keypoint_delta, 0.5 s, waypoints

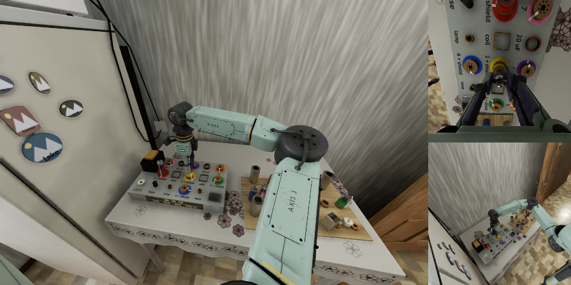R -112 444 452, 0 100 1, 8 0 100, 27. Base. Head 24 35. Camera 569, 0 58 82, 100 0 0

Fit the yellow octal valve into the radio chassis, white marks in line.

R500500501499500483501500513 B500500500
